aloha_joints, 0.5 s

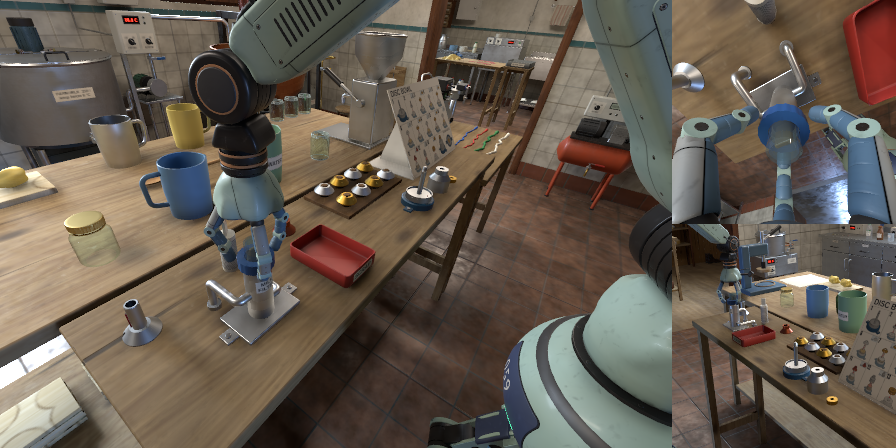R joints -3 26 94 0 53 169, 509 31 132, -1 0 -100, -97 -25 1, 65, tips 0 -41 146, 35 20 147, -35 20 147. Torso joints 288. Base. Camera 287 354 457, 23 -79 -56, -95 -32 6
[-0.060, 0.462, 1.646, -0.007, 0.921, 2.953, 0.45, 0.000, -0.041, 0.146, 0.035, 0.020, 0.147, -0.035, 0.020, 0.147, 0.288, 0.000, 0.000, 0.000]

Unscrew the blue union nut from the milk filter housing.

[-0.060, 0.460, 1.648, -0.006, 0.918, 2.707, 0.28, 0.000, -0.035, 0.147, 0.028, 0.016, 0.147, -0.029, 0.016, 0.147, 0.288, 0.000, 0.000, 0.000]
